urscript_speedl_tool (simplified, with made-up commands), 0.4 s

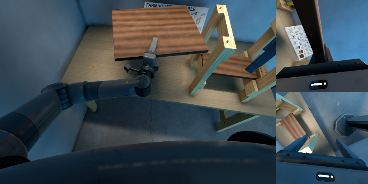R 429 364 326, 0 100 0, -73 0 -68, 128. L 82 472 525, 25 1 97, 1 -100 1, 19. Base. Head -6 62. Camera 890, 0 88 47, 100 0 0

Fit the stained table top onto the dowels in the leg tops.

right: speedl(in_tool([0.000, 0.000, 0.000, 0.00, 0.00, 0.00]), a=5)
right: rq_move(0)
left: speedl(in_tool([-0.021, 0.178, 0.094, 0.01, -0.05, 0.00]), a=5)
left: rq_move(255)
set_base([0.000, 0.000, 0.000])
set_head([0.00, 0.00])
